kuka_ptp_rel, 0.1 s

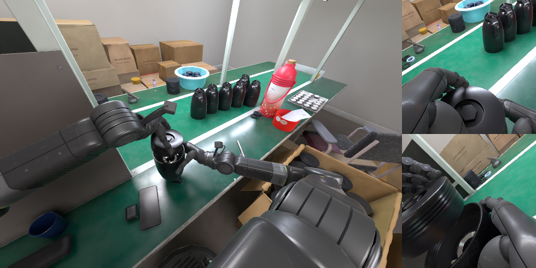R joints -8 59 -14 123 58 -1 76, 431 -192 157, 30 94 -14, 95 -31 0, 96, tips 15 -30 112, 21 123 112, 4 124 114, -13 125 110, -29 120 89. L joints 89 5 -75 101 53 -72 80, 433 -193 261, -10 -39 -92, -92 39 -7, 96, tips 15 13 123, 20 -103 125, 4 -107 126, -13 -105 122, -28 -101 104. Torso joints 229. Camera 110 -56 601, 55 -49 -68, -62 -78 6

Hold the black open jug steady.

L: PTP_REL {A1 0.80, A2 -1.15, A3 -0.97, A4 -1.61, A5 1.47, A6 -0.89, A7 -3.10}
L: GRIP(87.6)
L: SET_thumb({thumb_x -1.0, thumb_y 0.5, thumb_z 0.0})
